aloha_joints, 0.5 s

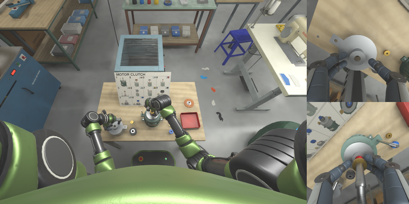R joints -29 -4 106 18 -66 152, 431 12 905, 0 0 -100, -57 -82 0, 30, tips 0 -24 146, 12 23 147, -12 22 147. L joints 28 -18 109 40 -90 93, 347 282 848, -1 0 -100, 50 -87 0, 50, tips 0 34 145, 12 -33 147, -12 -33 147. Torso joints 729. Base. Head 0 63. Camera 96 1 1714, 45 0 -89, 0 -100 0
[0.486, -0.317, 1.909, 0.697, -1.565, 1.618, 0.40, 0.000, 0.034, 0.145, 0.012, -0.033, 0.147, -0.012, -0.033, 0.147, -0.513, -0.068, 1.851, 0.313, -1.154, 2.656, 0.24, 0.000, -0.024, 0.146, 0.012, 0.023, 0.147, -0.012, 0.022, 0.147, 0.729, 0.000, 0.000, 0.000, 0.000, 1.098]

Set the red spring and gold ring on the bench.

[0.346, -0.284, 2.227, 0.697, -1.746, 1.952, 0.73, 0.000, 0.055, 0.146, 0.012, -0.054, 0.147, -0.012, -0.054, 0.147, -0.512, -0.068, 1.850, 0.314, -1.153, 2.655, 0.01, 0.000, -0.013, 0.146, 0.012, 0.012, 0.147, -0.012, 0.013, 0.147, 0.729, 0.000, 0.000, 0.000, 0.000, 1.098]
